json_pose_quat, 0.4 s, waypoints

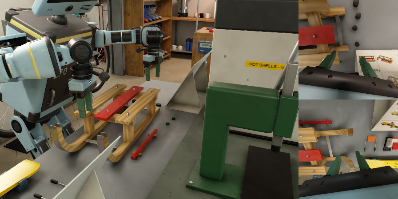R 452 -336 1054, 1 1 -100, 21 -98 -1, 46. L 459 246 1011, 0 0 -100, 27 96 0, 72. Base. Camera 973 -1022 1436, -36 85 -38, 92 39 1
{"right": {"position": [0.452, -0.336, 1.054], "rotation": [0.006, -0.995, -0.103, -0.004], "gripper": 0.046}, "left": {"position": [0.459, 0.246, 1.011], "rotation": [0.001, 0.136, 0.991, -0.001], "gripper": 0.072}, "base": [0.000, 0.000, 0.000]}

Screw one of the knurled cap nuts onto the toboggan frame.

{"right": {"position": [0.452, -0.336, 1.053]}, "left": {"position": [0.470, 0.296, 0.948], "rotation": [0.000, 0.006, 1.000, -0.002]}}
